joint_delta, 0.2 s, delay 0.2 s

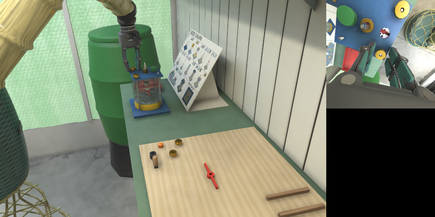R joints 136 4 58 93 -41 -68 155, 659 183 192, 0 1 -100, -100 0 0, 35. Torso joints 527. Base. Camera 445 -900 555, 26 84 -47, 94 -33 -6

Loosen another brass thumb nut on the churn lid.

R500500500500500501500482 B500500500
